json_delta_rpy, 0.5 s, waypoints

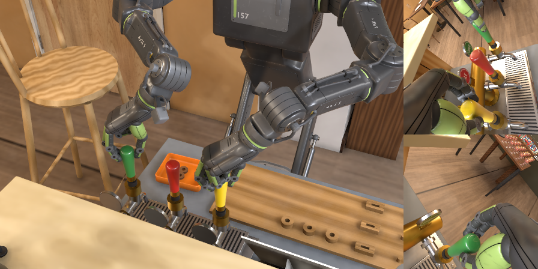R 628 -108 249, 0 0 -100, 44 -90 0, 22, tips 14 29 124, 23 66 125, 5 65 125, -10 42 56, -22 42 51. L 627 112 250, -1 -1 -100, -46 89 -1, 22, tips 17 -29 124, 24 -65 125, 6 -67 125, -10 -43 56, -22 -42 51. Base. Camera 1284 385 985, -69 -33 -65, -42 91 -2

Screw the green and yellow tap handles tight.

{"right": {"position": {"x": -0.2, "y": -0.1, "z": 1.2}, "rotation": {"roll": -0.1, "pitch": 0.0, "yaw": 12.9}, "grip": 0.38, "thumb": {"thumb_x": 0.6, "thumb_y": -8.1, "thumb_z": 0.2}, "index": {"index_x": 0.2, "index_y": 6.7, "index_z": 0.1}, "middle": {"middle_x": 0.0, "middle_y": 6.8, "middle_z": 0.3}, "ring": {"ring_x": 0.1, "ring_y": -1.9, "ring_z": 4.8}, "little": {"little_x": -0.3, "little_y": -1.0, "little_z": 3.9}}, "left": {"position": {"x": -1.1, "y": -0.2, "z": 0.2}, "rotation": {"roll": 0.5, "pitch": 0.0, "yaw": 11.9}, "grip": 0.33, "thumb": {"thumb_x": -0.6, "thumb_y": 4.8, "thumb_z": 0.1}, "index": {"index_x": 0.8, "index_y": -4.5, "index_z": 0.0}, "middle": {"middle_x": 0.0, "middle_y": -4.6, "middle_z": 0.0}, "ring": {"ring_x": -0.2, "ring_y": 1.4, "ring_z": 0.3}, "little": {"little_x": 0.4, "little_y": 0.0, "little_z": 0.0}}, "base": {"forward": 0.0, "left": 0.1, "turn_left": 0.0}}
